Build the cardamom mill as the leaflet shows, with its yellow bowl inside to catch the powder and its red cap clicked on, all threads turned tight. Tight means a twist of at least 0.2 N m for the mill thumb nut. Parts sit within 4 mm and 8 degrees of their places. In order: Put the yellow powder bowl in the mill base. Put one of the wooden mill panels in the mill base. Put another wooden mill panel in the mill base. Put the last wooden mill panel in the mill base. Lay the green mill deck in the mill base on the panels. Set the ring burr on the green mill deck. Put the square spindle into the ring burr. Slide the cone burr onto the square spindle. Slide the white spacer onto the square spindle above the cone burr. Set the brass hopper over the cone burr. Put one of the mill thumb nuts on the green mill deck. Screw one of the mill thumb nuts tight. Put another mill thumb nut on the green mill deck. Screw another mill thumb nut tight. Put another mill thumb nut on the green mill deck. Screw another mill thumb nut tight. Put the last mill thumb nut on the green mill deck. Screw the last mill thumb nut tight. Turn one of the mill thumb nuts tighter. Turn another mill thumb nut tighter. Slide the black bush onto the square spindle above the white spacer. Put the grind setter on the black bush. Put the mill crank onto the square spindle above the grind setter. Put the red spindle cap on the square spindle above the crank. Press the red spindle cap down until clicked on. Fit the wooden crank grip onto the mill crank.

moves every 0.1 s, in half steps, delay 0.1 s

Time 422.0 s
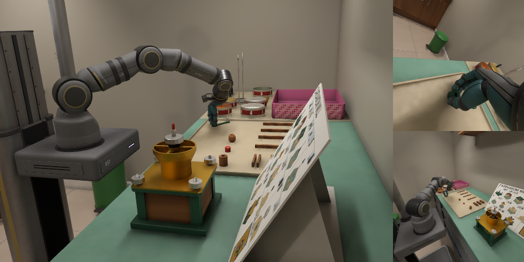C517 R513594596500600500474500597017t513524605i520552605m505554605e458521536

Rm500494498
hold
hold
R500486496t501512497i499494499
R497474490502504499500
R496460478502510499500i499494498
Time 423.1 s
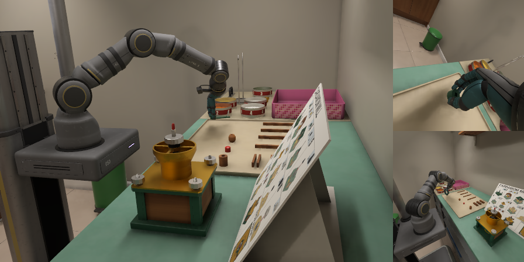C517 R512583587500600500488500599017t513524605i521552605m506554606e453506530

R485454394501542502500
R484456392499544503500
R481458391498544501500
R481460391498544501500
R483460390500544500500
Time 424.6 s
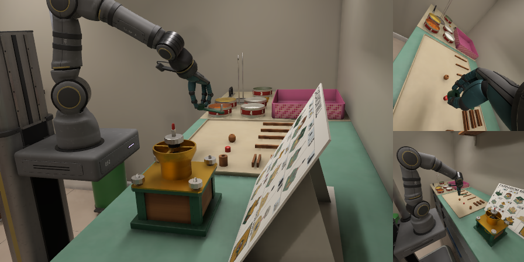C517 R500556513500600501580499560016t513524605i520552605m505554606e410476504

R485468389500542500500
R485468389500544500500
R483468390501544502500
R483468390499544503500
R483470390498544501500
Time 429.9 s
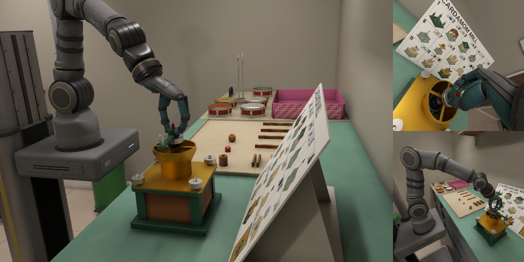C517 R486549425498600492582497443017t512523605i520552605m505555605e416478498

Rt500498500i500502500m500502500
Rt500498500i500503500m500502500
Rt500495500i500507500m500505500
Rt500494500i500508500m500506500
hold
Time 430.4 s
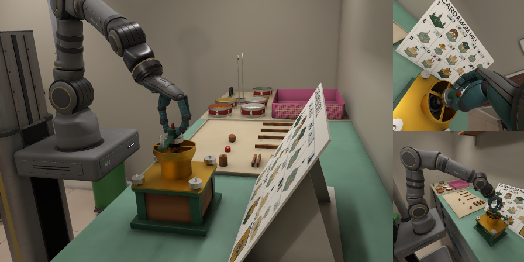C517 R486549425498600492582497443026t512519605i520558605m505559606e416478498

Rt501498500
hold
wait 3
R500488500
R500476500t500503500i500497500m501497500
R500456500t500506499i500498500m500497499
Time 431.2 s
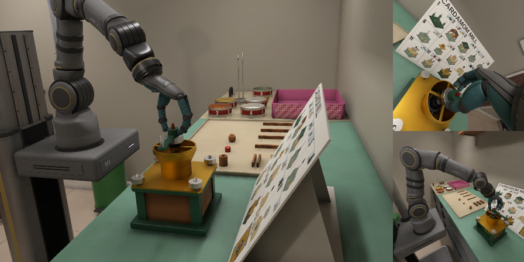C517 R486548425498600492582497443034t513516605i520562605m505563606e415478498

R504446503t500503500i500498500
R507440514t500501500i500499500m500499500
R515446530501502502500
R521464550
R528484564502504499500
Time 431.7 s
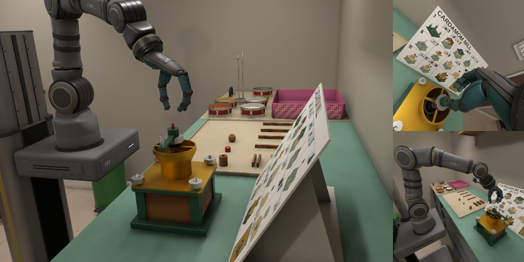C517 R487536429498600492581498442028t513520605i520560605m505560605e411477499

R532512582
R539532595504504498500
R540546603
R540550603503504501500
R540552603503504501500
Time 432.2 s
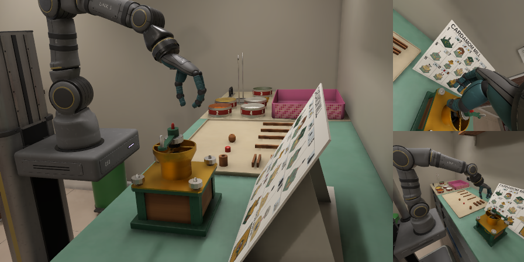C517 R495541449498600494580498440027t513520605i520560605m505560606e407476502

R539554601504506498500
R539556601
R539558599504504498500
R540558598504504500500
R540558598504504500500
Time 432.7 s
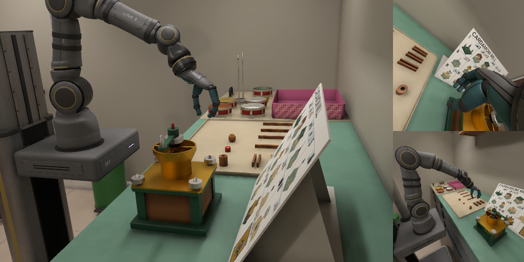C517 R503552470498600495578498438027t513520605i520560605m505560606e411477504

R538558597504506498500
R538560597e556514528
R538562597504504498500
R539562597504504498500
R537566591
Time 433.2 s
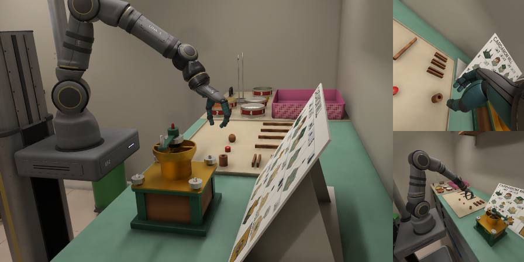C517 R512566493499600498576499435027t513520605i520560605m505560606e424479509

R535566588502504499500
R530562579502504499500
R524554566504504498500
R518542549
R513530534
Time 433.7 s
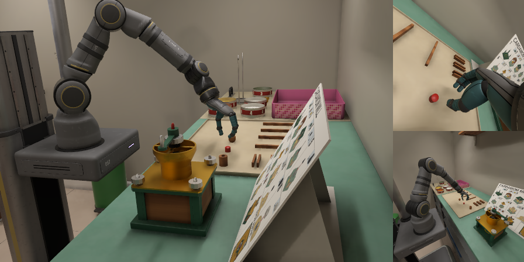C517 R520582514499600500573500432027t513520605i520560605m505560606e437487518

R508516516
R503508505
hold
hold
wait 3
R500498496
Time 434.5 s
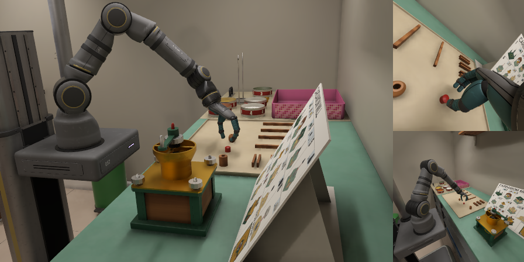C517 R521585518500600500573500432027t513520605i520560605m505560606e440489521

hold
hold
R499498498
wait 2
R499510498
R500522500
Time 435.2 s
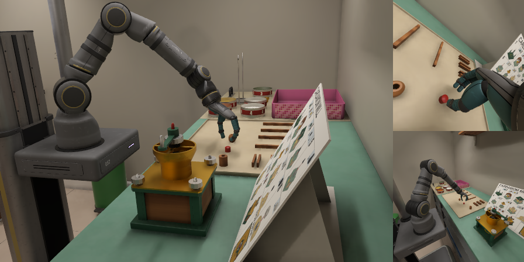C517 R521585518500600500573500432027t513520605i520560605m505560606e440489520

R498536501
R498540501
R499540498
R499532498
R499518498
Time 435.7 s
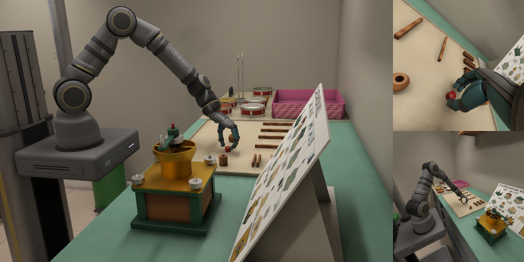C517 R521593518499600500573500432027t513520605i520560605m505560606e443492523

R500506500
hold
Rt500503500i500497500m500497500
Rt500505500i500495500m500494500
Ri500495500
Rt500505500i500495500m500494500
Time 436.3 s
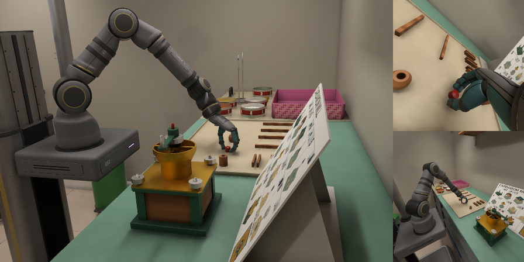C517 R521595518500600500573500432025t513521605i520558605m505558606e444494524

Rt500504500i500495500m500494500
Rt500504500i500495500m500494500
Rt499500500i500495500m500499500
Rt500504499i500499500m500498499
Rt500509498i499498499m500497498
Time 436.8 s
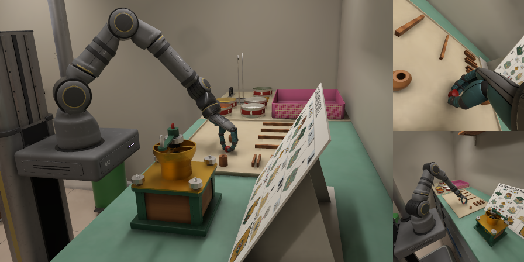C517 R521595518500600500573500432013t513525605i520551606m505551606e444493524

Rt501511497m500496498
Rt501508498
Ri499497499
Ri499496498
hold
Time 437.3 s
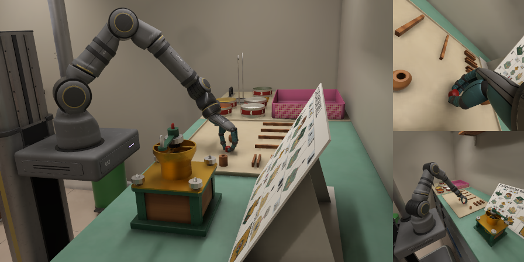C517 R521595518500600500573500432012t513527605i520552606m506551606e444493524

hold
R500488496i500496499
R502474490
R507460479500498500500t500508497
R512452465500494500500
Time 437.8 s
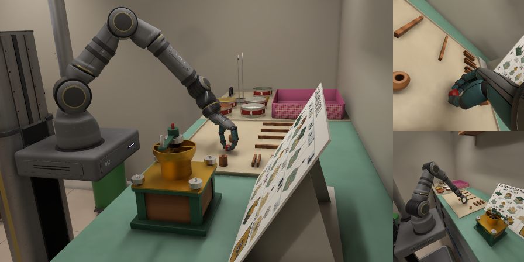C517 R521593517500600500573500432012t513527605i520552605m506551605e444493523

R518442446500490500500
R521434431500488500500t500508498m500495498
R527434415500486500500
R529438402500484500500i499495499
R529444394500482500500t500509498
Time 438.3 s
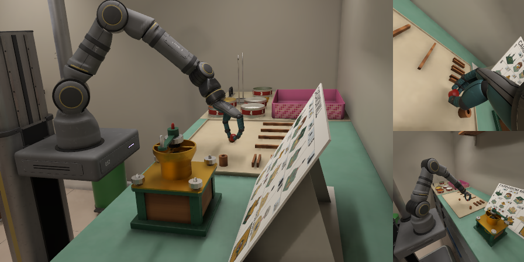C517 R525580505499600500578500438012t513527604i520552605m506551605e439487514

R526446391499480498500
R520446389501480497500
R512446389500482500500
R502446387500482500500
R492444390500482500500
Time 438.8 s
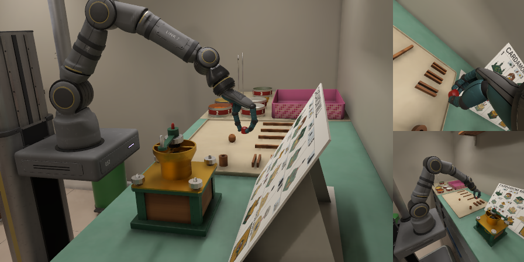C517 R530569483500600500586500449012t513527605i520551605m506551605e437486501

R479444392500480500500
R466446396500480500500
R453448401500480500500
R441448404500482500500
R431450412500482500500
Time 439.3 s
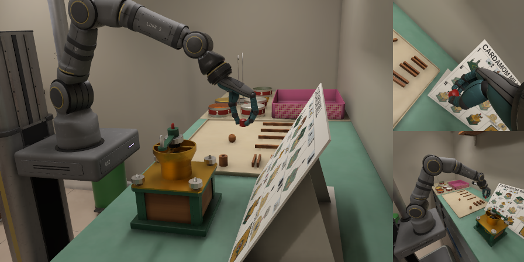C517 R525555456500600500593500463012t513527605i520551605m506551605e430484488

R420454417500482500500
R413456425500480500500
R408460428500480500500
R404464434500480500500
R402470437500482500500
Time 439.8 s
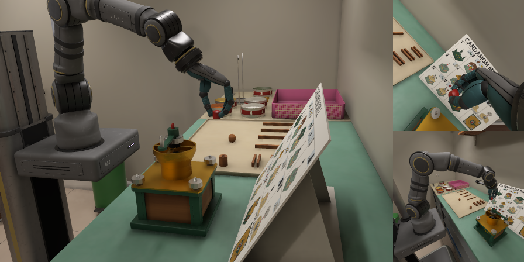C517 R507544438500600500597500477012t513527605i520551605m506551605e418481485

R411476448500484500500
R424482455498486501500
R443490466499490503500t501509497
R456496475501492502500
R476498487
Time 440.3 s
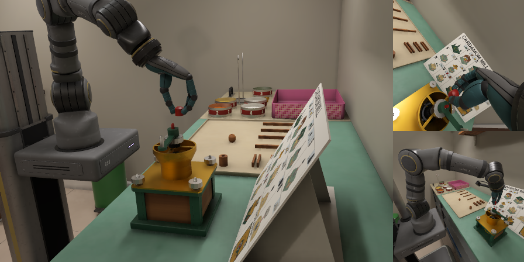C517 R488539426501600499599499489012t513527605i520551605m506551605e411480485

hold
hold
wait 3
R502502499
hold
hold
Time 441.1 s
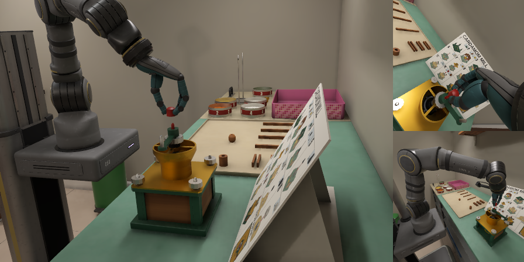C517 R485539424500600500600500491012t513527604i520551605m506551605e411480485

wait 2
R502504499
R502508499499500498500
R502510499
R500510500501500497500
R501512497
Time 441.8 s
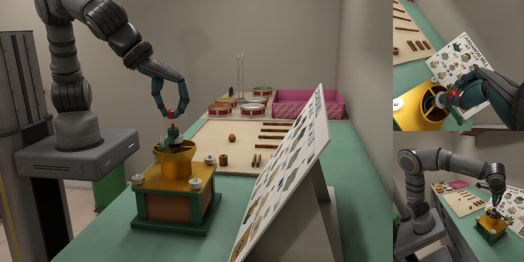C517 R485540424501600500600499491012t513527604i520551605m506551605e411480484

R501512497
R502512499
R500510500
R500512500
R500512500
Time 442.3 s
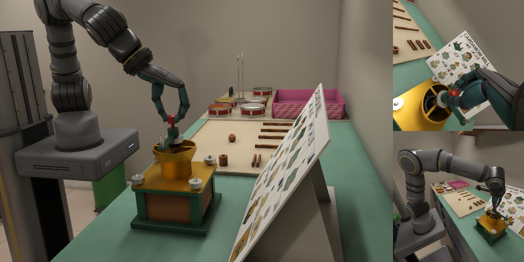C517 R485543424502600500600498491012t513527604i520551605m506551605e411480484

R502512499
R502510499
hold
hold
hold
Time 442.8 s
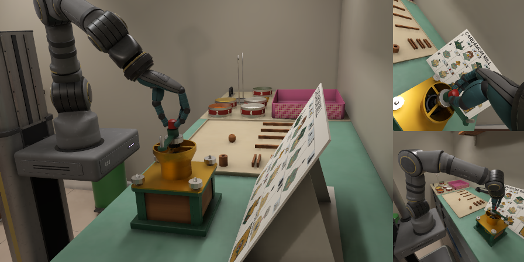C517 R485545424502600500600498491012t513527604i520551605m506551605e411481483

Rt501507499i499496499m499497499
Rt500502500i500499500m500499500
Rt500499500i500501500m500501500
Ri500501500
Rt500498500i500502500m500502500
Rt500498500i500503500m500503500
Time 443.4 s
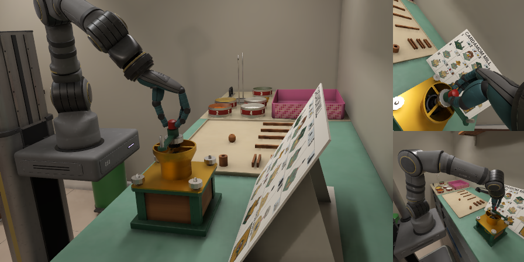C517 R485545424502600500600498491014t513525605i520552606m506552606e411481483

Rt500494500i500506500m500508500
Rt500495500
Rt500497500m500504500
hold
hold
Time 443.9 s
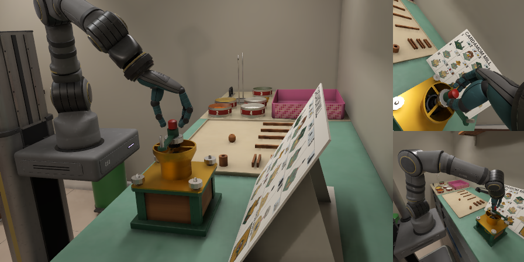C517 R485545424502600500600498491027t513520605i520559606m506559606e411481483

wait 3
R500488500
R500478500500500496500
R498474501502500486500
R497480499504500473500
R495484498506500463500
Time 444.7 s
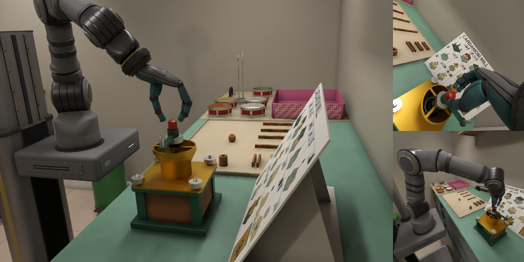C517 R485542424505600501599495491027t513520605i520559606m506559606e410480484

R495486498507500461500
R496488497505500466500
R499490498504500473500
hold
hold
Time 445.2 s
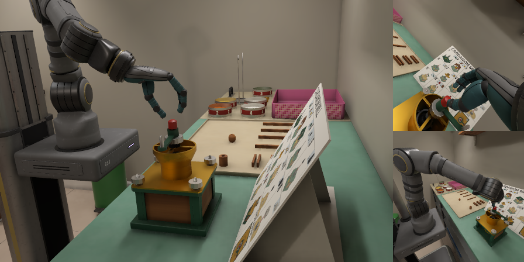C517 R485539424533594505594468490027t513520605i520559606m506559606e407480485

R500500500
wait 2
Rt503501500i500504500m500501500
Rt523511498i501515500m500510502
Rt540529488i502538493m500530503
Rt540545474i502551481m499554492
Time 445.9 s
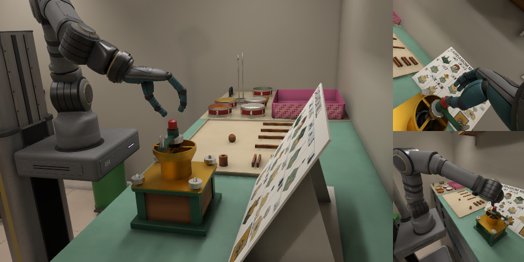C517 R485539424534594505594467490029t526524605i521568606m506565607e407480485

Rt519553463i501542479m498553483
Rt497544467i500522486
Rt489526479i499508493m499516488
Rt493509493i498499501m499504496
Rt496496504i494482514m499483510
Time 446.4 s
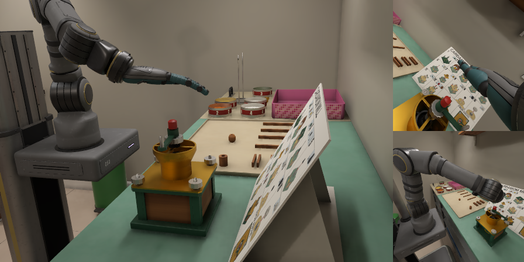C517 R485539424534594505594467490022t551584564i522616586m504623591e407480485

Rt494482511i492454522m499442512
Rt485471511i494434516m501419485
Rt475463502i498442506m502434462
Rt476468495i500465498m502468461
Ri501486497m501493479
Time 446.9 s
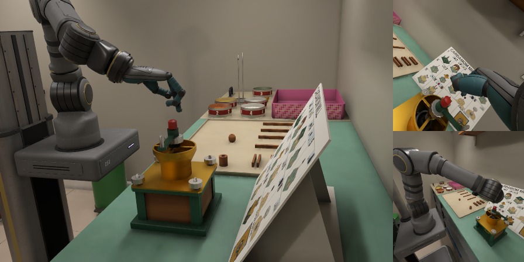C517 R485539424534594505594467490000t532554573i514549607m505539576e407480485

Rt492490496m500499493
Rt495496497i500497499m500500497
R500504500502500499500t497499499i500499500
R497512499t498499499
R496518497t499500499
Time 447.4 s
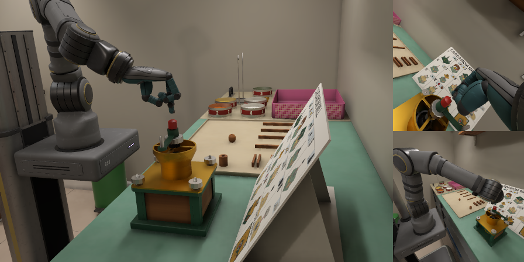C517 R485539424534594506594467490000t519537569i514540605m505537563e407480485

R499520498t499500498
R499516498
R500516500e492504488
R500514500e492504488
R500518500i500499500e495504489
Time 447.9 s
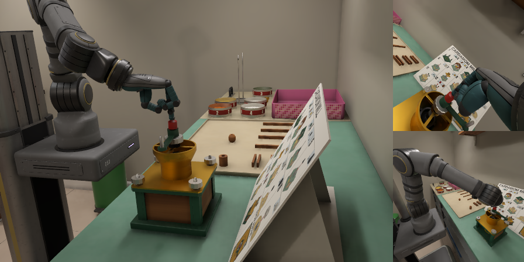C517 R484542424534594506594466490000t517537567i514542605m505537563e406480484

R502522499i500497499
R502526499
R503526501
R504526500
hold
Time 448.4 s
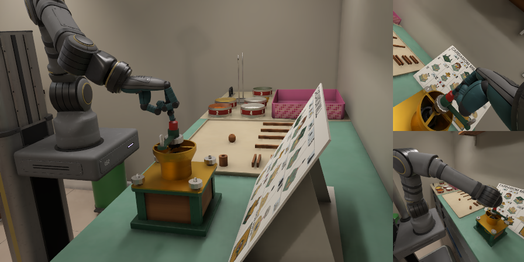C517 R484543424535593506593465490000t517537567i514544606m505537563e405480483

R504526498i501494498
hold
Ri501493498
R502524499
R502514499i501494498
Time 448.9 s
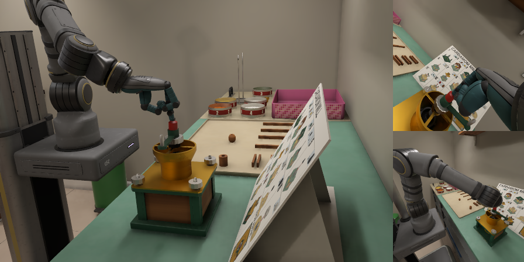C517 R484543424536593506593465490000t517537567i514542605m505537563e405480482

R502506499
R504496500i501492497
R503488501
R500478500i501494497
R500476500i500501500
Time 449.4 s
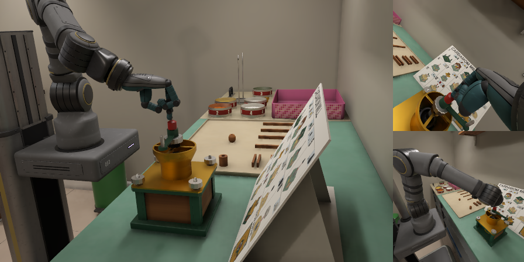C517 R484542424534594506594467490000t517537567i515536603m505537563e406480483

R502484499i499503501
hold
R502498499
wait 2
Rt500500501i499504502
Rt500500510i499513504m500500506
Rt498489528i500529504m499506522
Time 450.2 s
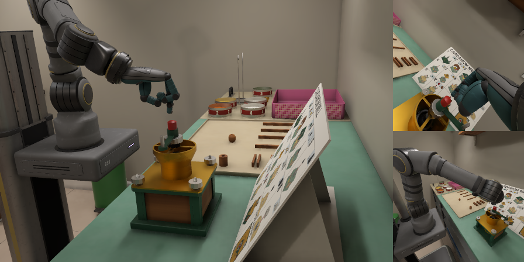C517 R484539424534594506594467490000t517537567i515539604m505537563e406480485

Rt496467536i504540501m499528538
Rt496457527i504533499m500547536
Rt497462511i505527496m500544521
Rt499478499m502530505
Rt500490498
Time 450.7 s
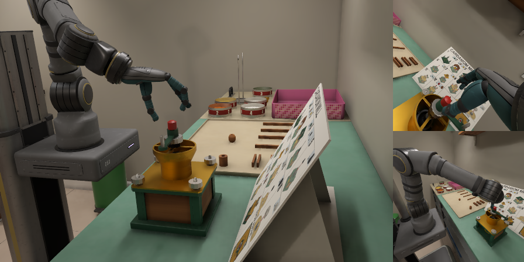C517 R484539424534594506594467490056t513504606i517579607m504569604e406480485

Rm501506499
Ri501501500
R504500503t500504501i501496501m500496500
R515496508t500509501i500490501m500490500
R531494518499500503500t500514501i500488500m500488500
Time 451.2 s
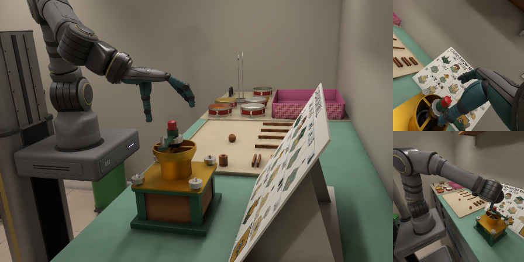C517 R484539424534594506594467490080t513492604i520586605m505587605e406480485

R552492528500500504500t500513500m500488500
R569494539498502505500t499511500i500492499m500488500
R588498550499502507500t499512500i500489500m500488500
R599504560499504507500t500507500i500488500m500489500
R606514565499504507500t500505500i500495500m500495500
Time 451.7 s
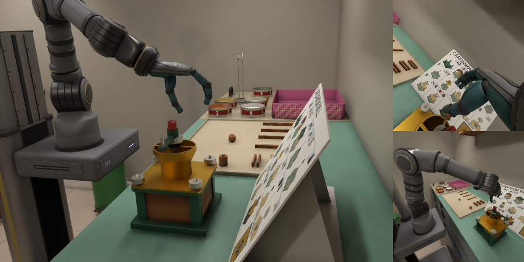C517 R498538432530595505595471489045t512510605i520569605m505568605e409479486

R607520571499504507500t500504500i500496500m500496500
R605526575497502508500
R598530580497502508500t500501500i500499500m500499500
R592534586497504508500t501505499i500497500m500496499
R586536591499504507500t500499500i501500500m501500500
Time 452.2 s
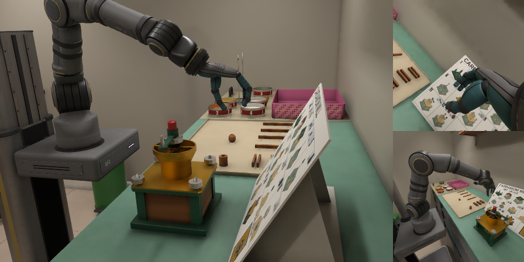C517 R522543449524597504596477487036t513515605i520563605m505563605e418482484

R578538597499504507500t500501500i500499500
R567540603499504507500m500501500
R553542610499504507500
R541542614499502507500
R527544616500502509500
